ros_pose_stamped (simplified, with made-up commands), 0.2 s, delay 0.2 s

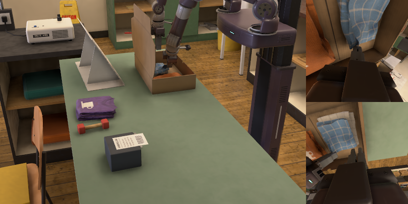R 436 -264 116, 0 -1 -100, 3 -100 1, 9. L 400 -152 48, -7 -56 -83, -10 -82 56, 2. Base. Camera 926 1670 815, -20 -86 -47, -97 23 -1
right_pose: {position: {x: 0.4357, y: -0.2644, z: 0.1156}, orientation: {x: 1.000, y: 0.013, z: -0.001, w: 0.004}}
right_gripper: {position: 0.0095}
left_pose: {position: {x: 0.4004, y: -0.1523, z: 0.0482}, orientation: {x: 0.954, y: -0.059, z: -0.017, w: 0.294}}
left_gripper: {position: 0.0017}
base: {forward: 0.0000, left: 0.0000, turn_left: 0.000}

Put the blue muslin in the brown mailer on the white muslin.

right_pose: {position: {x: 0.4356, y: -0.2644, z: 0.1156}, orientation: {x: 1.000, y: 0.013, z: -0.001, w: 0.004}}
right_gripper: {position: 0.0097}
left_pose: {position: {x: 0.4038, y: -0.1475, z: 0.0484}, orientation: {x: 0.952, y: -0.076, z: -0.019, w: 0.295}}
left_gripper: {position: 0.0000}
base: {forward: 0.0000, left: -0.0002, turn_left: 0.000}
